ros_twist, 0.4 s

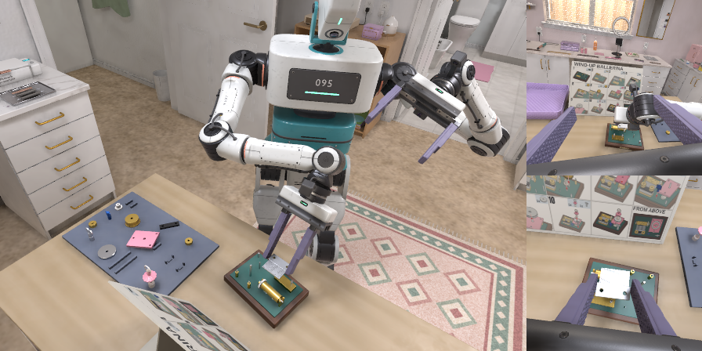R 591 -92 918, 46 -34 -82, -59 -81 1, 55. L 450 133 1192, 72 -63 -30, -56 -78 29, 128. Base. Camera 1086 -131 1562, -78 -2 -62, -7 100 6

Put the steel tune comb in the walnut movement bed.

right_twist: {linear: {x: 0.005, y: 0.035, z: -0.062}, angular: {x: 0.01, y: -0.01, z: -0.17}}
right_gripper: {position: 0.049}
left_twist: {linear: {x: 0.000, y: 0.000, z: 0.000}, angular: {x: 0.00, y: 0.00, z: 0.00}}
left_gripper: {position: 0.128}
cmd_vel: {linear: {x: 0.000, y: 0.000}, angular: {z: 0.000}}
